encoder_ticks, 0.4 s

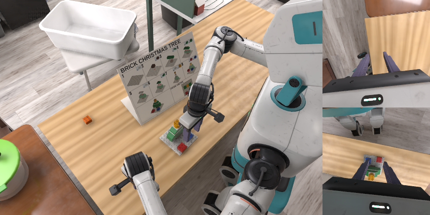R joints 100 -6 -86 96 -80 92 -65, 309 106 147, 0 0 -100, 23 97 0, 54. L joints 81 84 -77 119 -89 95 -68, 359 390 102, 0 0 -100, 97 -23 0, 54. Torso joints 374. Base. Camera 168 575 1001, 30 -49 -82, -86 -51 0
3181,1982,1071,3138,1135,3099,1310,54,2974,2999,1177,3403,1041,3126,1278,54,374,0,0,2048

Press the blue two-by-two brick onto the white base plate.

3188,1960,1078,3122,1141,3103,1317,54,2974,2999,1177,3403,1041,3126,1278,54,374,0,0,2048
